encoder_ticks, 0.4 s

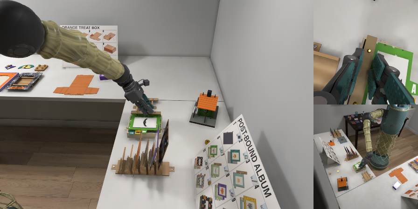R joints 104 18 33 73 86 47 103, 976 -260 944, 37 -33 -87, -66 -75 0, 19. Torso joints 815. Base. Camera 526 -903 1603, 48 61 -63, 78 -62 -1
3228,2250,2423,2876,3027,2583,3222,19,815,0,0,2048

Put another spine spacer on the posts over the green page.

3224,2249,2423,2872,3026,2581,3224,9,815,0,0,2048
